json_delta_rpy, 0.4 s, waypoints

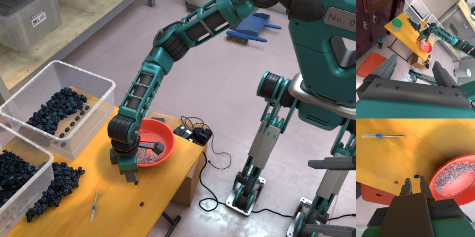R 424 -411 57, 0 0 -100, -78 -63 0, 25. L 469 43 426, 1 -78 -63, -85 -34 41, 94. Camera 833 -17 954, -56 -32 -76, -51 86 1

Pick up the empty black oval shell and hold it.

{"right": {"position": {"x": 0.3, "y": -5.2, "z": -48.5}, "rotation": {"roll": -0.4, "pitch": -0.1, "yaw": -1.2}}, "left": {"position": {"x": 0.1, "y": 0.0, "z": -0.1}}}
